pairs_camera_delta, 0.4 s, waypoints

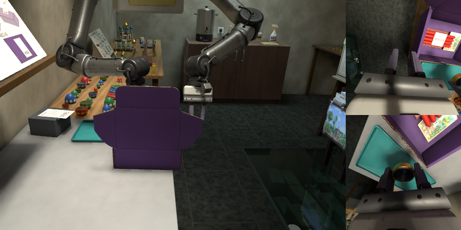R -133 -1 1048, -4 92 39, -54 31 -79, 48. L 82 6 986, -3 100 4, -100 -3 -2, 26. Base. Camera 1340, 4 -92 -38

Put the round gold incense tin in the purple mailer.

R: position x=+64 y=+41 z=-87 rotation rx=+0.8 ry=-25.2 rz=-10.6 grip=-5 | L: position x=+0 y=+0 z=+0 rotation rx=+0.1 ry=+0.0 rz=+0.0 | base forward=+0 left=+0 turn_left=+0.0
